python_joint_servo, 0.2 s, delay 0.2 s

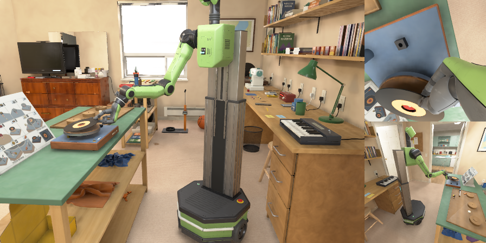R joints 25 9 71 -52 -160, 688 -301 117, 94 -30 -15, -11 14 -98, 0, tips 15 39 124, 17 51 125, 7 45 63, -10 43 56. Torso joints 799. Base. Camera 1382 887 475, -73 -62 -27, -65 76 0
arm.servo_j([0.431, 0.161, 1.246, -0.913, -2.787])
arm.gripper.move(0.000)
arm.move_thumb(0.015, 0.039, 0.124)
arm.move_index(0.017, 0.051, 0.125)
arm.move_middle(0.007, 0.045, 0.063)
arm.move_ring(-0.010, 0.043, 0.056)
torso.move(0.799)
base.move(0.000, 0.000, 0.000)

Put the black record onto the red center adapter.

arm.servo_j([0.555, 0.149, 1.135, -1.149, -2.836])
arm.move_thumb(0.018, 0.052, 0.119)
arm.move_index(0.018, 0.040, 0.121)
arm.move_middle(0.007, 0.045, 0.062)
arm.move_ring(-0.010, 0.043, 0.055)
